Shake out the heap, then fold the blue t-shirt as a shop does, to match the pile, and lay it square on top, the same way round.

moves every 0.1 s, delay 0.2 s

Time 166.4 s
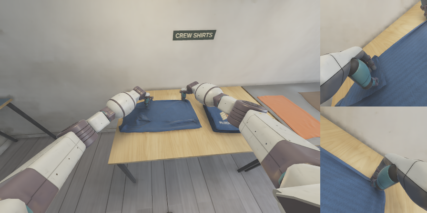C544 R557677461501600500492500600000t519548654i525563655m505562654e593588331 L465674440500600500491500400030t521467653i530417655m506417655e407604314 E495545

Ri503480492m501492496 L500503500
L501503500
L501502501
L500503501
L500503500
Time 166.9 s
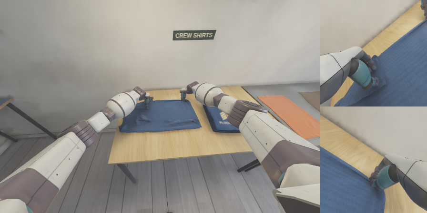C544 R557677461501600500492500600000t520548654i532561654m505562654e593588331 L465675440500600500491500400030t521467653i530417655m506417655e407605314 E495545

L500503500
hold
L500503501
L500504500
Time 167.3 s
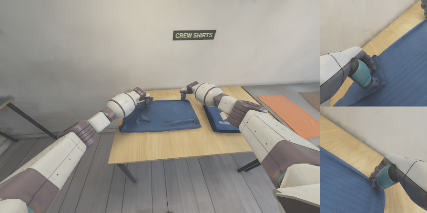C544 R557677461501600500492500600000t520548654i532561654m505562654e593588331 L465676440500600501491501400030t521467653i530417655m506417655e407605314 E495545

L500504500
R500501501 L500500501
hold
hold
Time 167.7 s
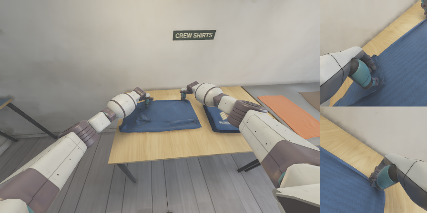C544 R557677461501600500492500600000t520548654i532561654m505562654e593588331 L465676440500600500491501400030t521467653i530417655m506417655e407605314 E495545

R500501500 L500501500m500499500
hold
Lt500500501m500499499
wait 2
L500502500
Li500499500m500500501
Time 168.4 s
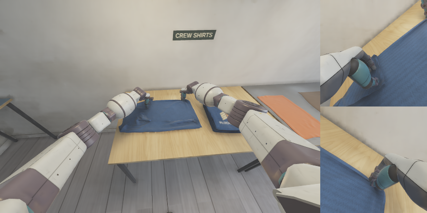C545 R557677461501600500492500600000t520548654i532561654m505562654e593588331 L465676440500600500491500400030t521467654i530417655m506416654e407605314 E495545

Lt500498500i500501500m500501501
Lt500495499i500502499m500499500
Lt501492498i500505499m500501499
hold
Lt501492498i500505499m500502500
L500501500t501490497i500506498m500503499
Lt501488497i500507498m500504499
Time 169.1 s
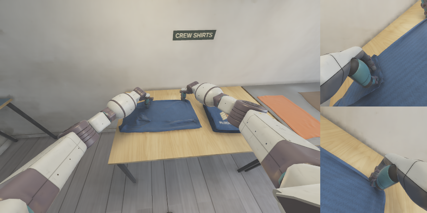C545 R557677461501600500492500600000t520548654i532561654m505562654e593588331 L465676440500600500491500400021t522460652i530421654m506417654e407605314 E495545

Lt500492498
L500501500t500497499i500502500
Lt499501501i500500501m500501501
L500502500t499504502i500498501m500500501
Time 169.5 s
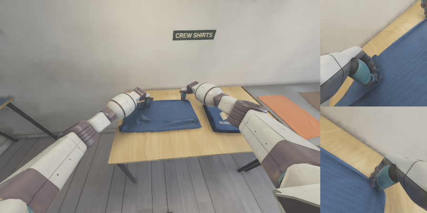C545 R557677461501600500492500600000t520548654i532561654m505562654e593588331 L465677440500600500491500400005t523450649i530428652m506421653e407605314 E495545

Lt499506502i500497501m500499501
Lm500500501
Lt500504501i500498501
Lt500503501
Lt500504501i500498501
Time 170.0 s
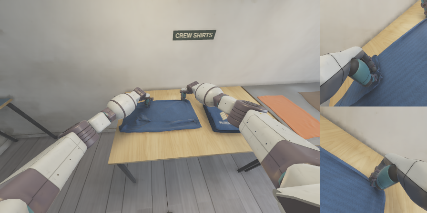C544 R557677461501600500492500600000t520548654i532561654m505562654e593588331 L465677440500600501491501400013t522457652i530425654m506421654e407605314 E495545

Lt500504501m500502500
Lt500502501m500500501
Lt500496500i500501500m500501500
Lt501491498i500504499m500502499
L500501500t501486496i500508498m500505498
Lt501487495i500508497m500505498
Lt501486494i500510496m500506498
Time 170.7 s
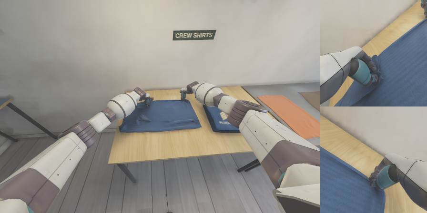C544 R557677461501600500492500600000t520548654i532561654m505562654e593588331 L465677440500600501491501400004t522450651i530428653m506424653e407605314 E495545

Lt501487495
L500501501i499510497
hold
Lm500501500
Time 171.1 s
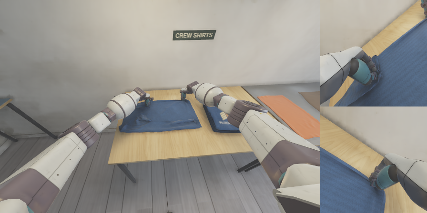C545 R557677461501600500492500600000t520548654i532561654m505562654e593588331 L465677440500600500491500400000t522447650i530429653m506429652e408605314 E495545

Lt502489496i500509497
Lt502491497
Lt501492498i500508498m500500501
L500502500t501493498i500507498
Lt501494498i500506498
Lt501495499i500506499
Lt500497499i500504499m500499500
Lt501493498i499507498m500501500
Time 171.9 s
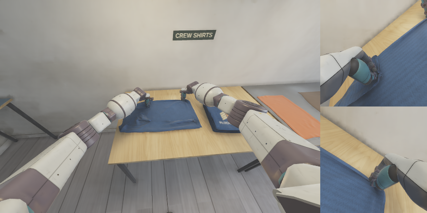C544 R557677461501600500492500600000t520548654i532561654m505562654e593588331 L465677440500600501491501400000t522448651i529429654m506431652e408605314 E495545

L500502500t501492497i499507497
Lt501487495i499511496m500503499
Lt502482493i500514495m500504499
L500501500
Lt503482493m501503499
Lt503481492i499515494m501504498
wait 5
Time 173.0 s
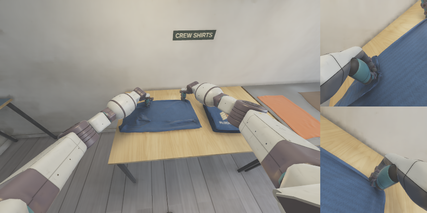C544 R557677461501600500492500600000t520548654i532561654m505562654e593588331 L465676440500600501491501400000t521447651i529429654m506432652e408605314 E495545

L499498500
L499494499
L499492499
L500491499
L500492499
L500492498
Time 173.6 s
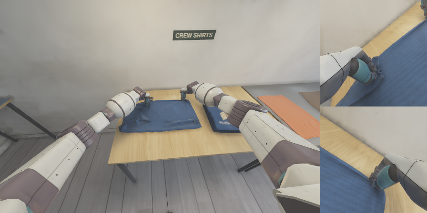C545 R557677461501600500492500600000t520548654i532561654m505562654e593588331 L465674440500600501491501400000t521447651i529429654m506432652e406605314 E495545

L500492498
L499492499
L499492499
L500493499
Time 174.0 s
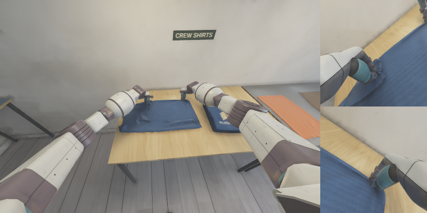C545 R557677461501600500492500600000t520548654i532561654m505562654e593588331 L465670439500600501491501400000t521447651i529429654m506432652e404604314 E495545

L501496499
hold
L500500500
hold
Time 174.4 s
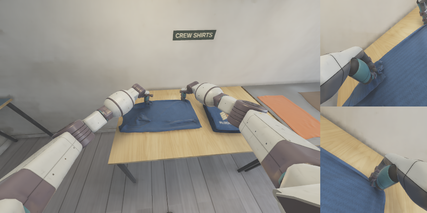C545 R557677461501600500492500600000t520548654i532561654m505562654e593588331 L465667438500600500491500400000t521447651i529429654m506432652e403603313 E495545

hold
R500499499 L500498499500501500500
R501496498501500500500 L500496498501502500500
R501495498 L500494498501502500500
R500495497501500500500 L500494497
R500494497501500501500 L499494497501502500500
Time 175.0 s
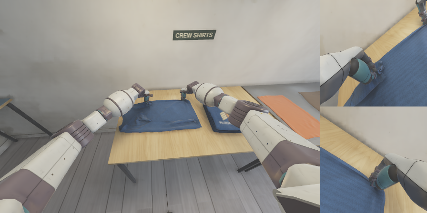C545 R558676460501600501492499600000t520548654i532561654m505562654e596588330 L465666438500600501489501401000t521447651i529429654m506432652e402603313 E495545

R501494497501500501500 L498494497
R501494496501500500500 L499494496501502500500
R500493495502500500500 L500493495501503500500
R501493495 L499494494501503499500
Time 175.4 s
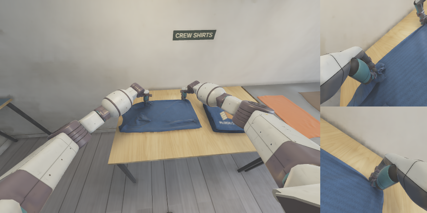C545 R557673459500600503492497600000t520548654i532561654m505562654e600587329 L464663436500600503486503401000t521447651i529429654m506432652e399603312 E495545

R502493495502500501500 L499494494501503499500
R500493494502500501500 L499495493501503500500
R501494492502500500500 L499495491502503500500
R502493490503500500500 L497496489502503499500e485499492
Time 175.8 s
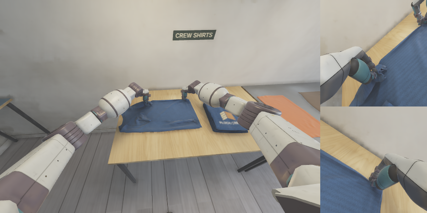C545 R558670457500600506492494599000t520548654i532560654m505562654e605587326 L464660434501600505482505402000t521447651i529429654m506432652e395603310 E495545

R502493488503500501500 L497495488502504499500
R502492487503500501500 L497494487502504499500
R502493486504500501500 L498496486502504499500
R502494485504500500500 L497497485502504499500
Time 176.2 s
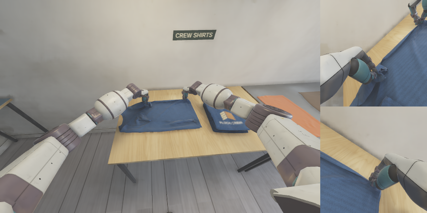C545 R558667453499600510492490599000t520548654i532560654m505561654e613587321 L463658430502600508477509403000t521447651i529429654m506432652e388603306 E495545

R502496485504500500500e518499487 L497497484503504499500
R502498485504500501500 L497499484503504499500
R503499485504500501500 L497501484502504499500
R503501485505500500500 L496502484501505499500
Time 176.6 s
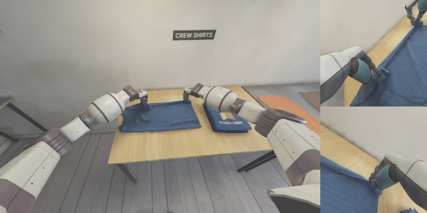C545 R559665446499598517492483598000t520548654i532560654m505561654e621587315 L462656422504599513471514405000t521447651i529429654m506432652e381604300 E495545

R502502486506500500500 L497504485502505499500
R502504486505500501500 L497506485502504499500
R502503486505500501500 L498507486502505499500
R502503487506500501500 L498507486501505499500
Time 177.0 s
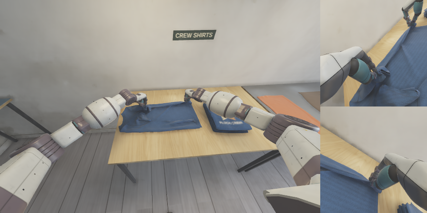C545 R560665440498597524492476597000t520548654i532560654m505561654e626590308 L461657416505599516465517408000t521447651i529429654m506432652e376605294 E495545

R503504487505500500500 L498507487501504499500
R502504488505500500500 L498507488501504499500
R502504489505500501500 L497507488501503499500
R502505489504500501500e506506488 L498507489501503499500e492498493
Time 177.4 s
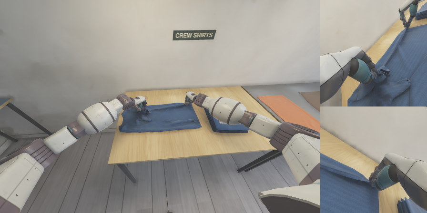C545 R561666435498595532492468594000t520548654i532560654m505561654e630595301 L460660410508598518459519411000t521447651i529429654m506432652e371605289 E495545

R502504490504500500500e505505489 L499506491500503499500
R501503492504500500500e504507489 L498505492500503500500
R501505492504500500500e503508489 L499507492
R501506492503500500500 L499507493499502500500
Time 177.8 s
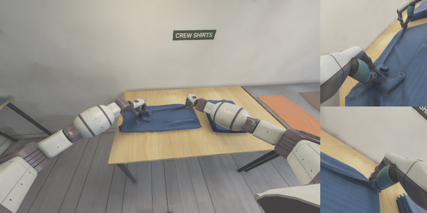C545 R562667430497592539492461592000t520548654i532560654m505561654e632597296 L459663406509598518455521413000t521447651i529429654m506432652e368605286 E495545

R501503494503500501500 L499504494
R502504494503500500500 L499505494500502500500
R501505494503500500500 L499506494
R501504494 L498504495500501500500m500503499
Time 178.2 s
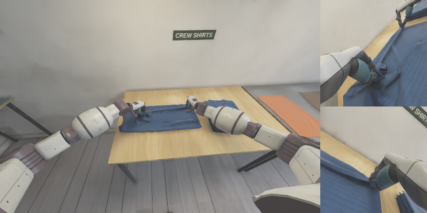C545 R562669428496590542492457590000t520548654i532560654m505561654e633600291 L459666403510598518453520414000t521447651i529429654m506432652e367605284 E495545

R501503495502500501500 L499505495500501500500
R501503495502500500500 L500504496500502500500
R500503496502500500500 L500504496
R501502498
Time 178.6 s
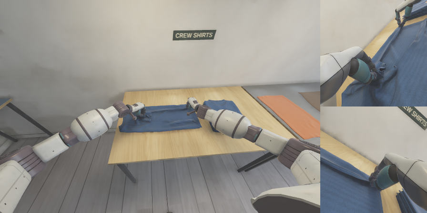C545 R562671425496589546492454589000t520548654i532560654m505561654e634603288 L458668400510598518451520415000t521447651i529429654m506432652e366605283 E495545

hold
hold
hold
R500500500
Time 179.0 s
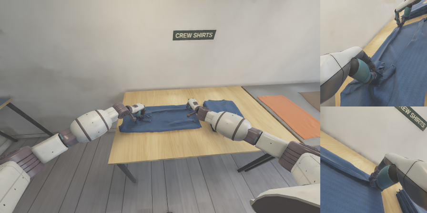C545 R562671425496588547492453588000t520548654i532560654m505561654e634604287 L458668400510598518450520416000t521447651i529429654m506432652e366605283 E495545

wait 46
R500500499 L501500498
R500500498 L502500497
R501500498 L502500495
R501500497 L503500494
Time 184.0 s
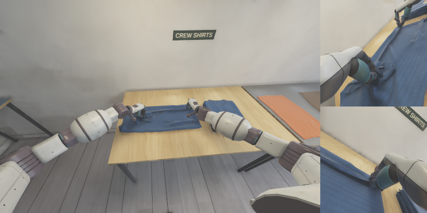C545 R562671424496588547492453588000t520548654i532560654m505561654e634604287 L459668399510598517450520416000t521447651i529429654m506433652e366605282 E495545

R501501496 L503500493
R501501495500501500500 L503501492500500499500
R501501495 L504501491
R500501495 L504500490
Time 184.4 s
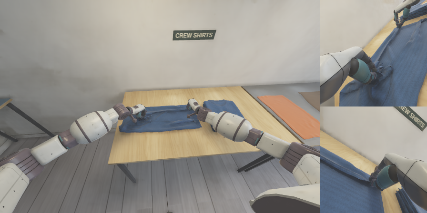C545 R563671423496588547493453588000t520548654i532560654m505561654e635604286 L460668396511598518450521416000t521447651i529429654m506433652e365606280 E495545

R501500496 L504500491
R501500496 L504501491
R501501496 L504501492
R501501497 L502500494
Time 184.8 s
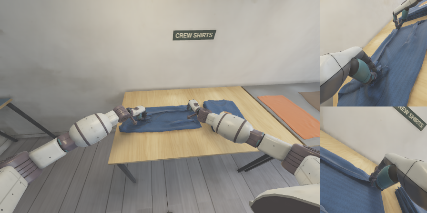C545 R563672420496588547493453588000t520548654i532560654m505561654e636604284 L462669392511598518451521416000t521447651i529429654m506433652e365608278 E495545

R500500498 L502500495
R500500498 L502500496
hold
hold
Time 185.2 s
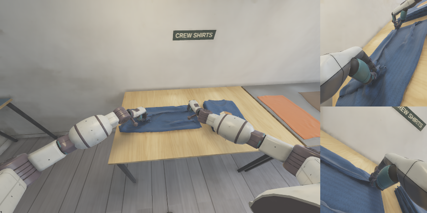C545 R563672419496588547493453588000t520548654i532560654m505561654e636604283 L463669390511598518451521416000t521447651i529429654m506433652e364608277 E495545

hold
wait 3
R500501500497500500500
R499501500494500500500t504525491i497487494m501494497 L501501500499500501500t502486495i500513496m500502500
R499500501494500500500t502512496i498498498m501501499 L501501500498500501500t501498499i500505498m500498501
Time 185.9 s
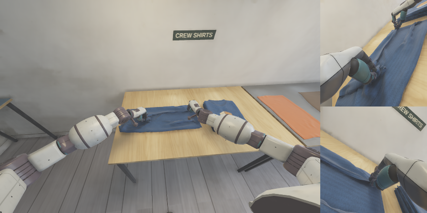C545 R563672419496589545493455589000t520548654i532560654m505561654e636603284 L463669390511598518451521416000t521447651i529429654m506433652e364608277 E495545

R500501501493500499500t502505499i499506501m501503500 L500501500498500501500t500508502i500499500m500495502
R500501501493500499500t502499499i500507500m501506500 L500501500498500502500t500512502i500495500m500492501
R500499501493500499500t503500500i499502500m501503501 L500500500498500502500i500497501m499496501
R500501500493500500500t502496500i499504499m500506501 L500500499498499501500t500509501i500495501m500495501
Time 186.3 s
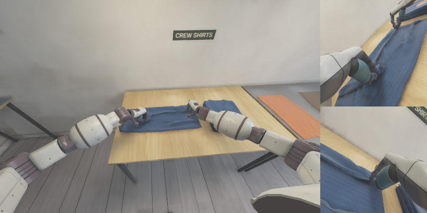C545 R563673419497593536493464593000t520550653i530567655m506566654e636599288 L463669390509598515450517415005t521453652i530428654m506428654e365608278 E495545

R500500501493499500500t502497500m500503500e501486512 L500501500498499501500t500503500i500499500m500499500
R500501500492499499500t501493500i500506499m500505500 L501501500498500501500t500504500i500496500m500495500
R500499501493500499500t500498500i500501500m500501500 L500500500498500501500t500501500i500499500m500499500
R499501500493500500500t499496500i500503500m500503500 L500500500498500501500t500503500i500496500m500496500
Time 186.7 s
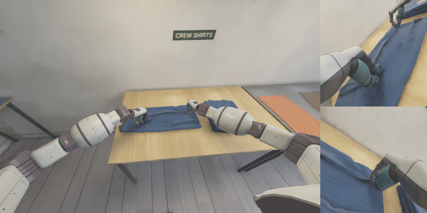C545 R563673419498597525492475597007t522544653i530572654m506571655e637594293 L463669389507599512451514414018t521461653i530423655m506423654e366608280 E495545

R499501500493500500500t499495500i500505501m500506500 L501501500498500501500t500505500i500495500m500495500
R500500499494500499500t499491500i500509500m500509500 L501500500498500501500
R500500497495500499500t500492500i500508500m500509500 L501500500498500501500t500503500
R500500496495500500500 L501500500498500501500
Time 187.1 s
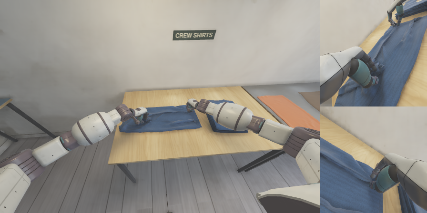C545 R563674418499599516492484598020t521538653i530578655m506579655e636591297 L463670389505599509450510414028t521466653i530418655m506418654e366607281 E495545

R500499495494500500500 L501500499i500499500
R500500495494500500500t500499500 L501500499499500501500
R500500494493500500500 L501500498498500502500
R501500494492500499500 L501499498497500502500
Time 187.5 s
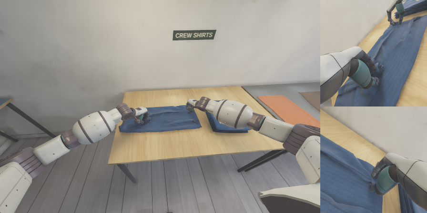C545 R563674416499600509492491599027t521534653i530582654m506582655e636589298 L464670389504600507450508414029t521466653i530418655m506417654e367607282 E495545

R501499495492500499500 L501499498t500501500
R500501493491500499500 L501499498498500501500
R500499492490499499500t500499500i500501500 L501498497497500502500i500499500m500499500
R502495492492499500500e501490505 L501494497497501502500
